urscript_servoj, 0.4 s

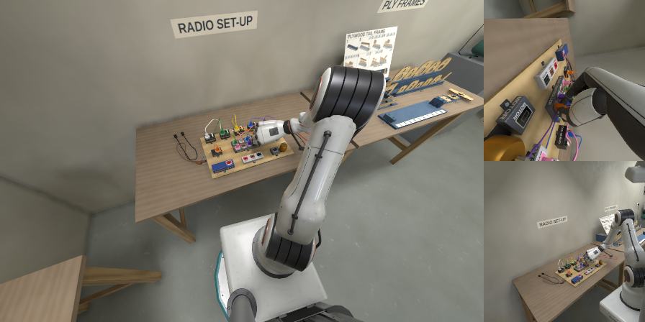R joints 34 28 112 -92 -82 15, 594 -96 55, 64 19 -75, -17 98 11, 0, tips 20 55 175, 22 83 178, 10 64 89, -14 61 79, -31 60 72. Torso joints 508. Base. Camera 11 138 715, 57 -14 -81, -25 -97 0
servoj([0.5919, 0.4903, 1.9599, -1.6044, -1.4239, 0.2685])
rq_move(255)
set_thumb([0.020, 0.055, 0.175])
set_index([0.022, 0.083, 0.178])
set_middle([0.010, 0.064, 0.089])
set_ring([-0.014, 0.061, 0.079])
set_little([-0.031, 0.060, 0.072])
set_torso([0.508])
set_base([0.000, 0.000, 0.0000])

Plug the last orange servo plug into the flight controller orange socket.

servoj([0.5896, 0.4837, 1.9618, -1.6122, -1.4195, 0.2776])
set_thumb([0.024, 0.077, 0.167])
set_index([0.027, 0.058, 0.169])
set_base([0.000, 0.000, -0.0002])
